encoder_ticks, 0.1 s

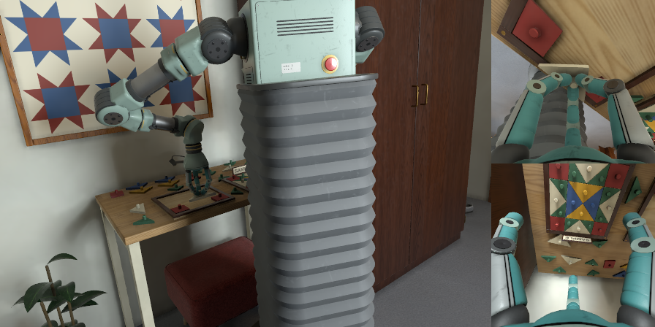R joints 55 -3 -48 78 153 157 77, 521 26 234, 0 0 -100, 0 100 0, 142, tips 0 -82 147, 71 41 147, -71 41 147. L joints 30 65 -76 125 -159 85 48, 275 312 65, 0 -1 -100, 99 14 0, 7, tips 0 12 146, 10 -5 146, -10 -6 147. Torso joints 498. Base. Camera -905 319 462, 95 -15 -26, -18 -98 -9
2675,2015,1507,2930,3790,3830,2922,142,0,-82,147,71,41,147,-71,41,147,2394,2783,1187,3466,242,3014,2588,7,0,12,146,10,-5,146,-10,-6,147,498,0,0,2048

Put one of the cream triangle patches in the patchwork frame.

2675,2015,1507,2930,3790,3830,2922,142,0,-82,147,71,41,147,-71,41,147,2387,2775,1186,3456,232,3014,2600,0,0,5,142,-1,1,140,1,1,140,498,0,0,2048
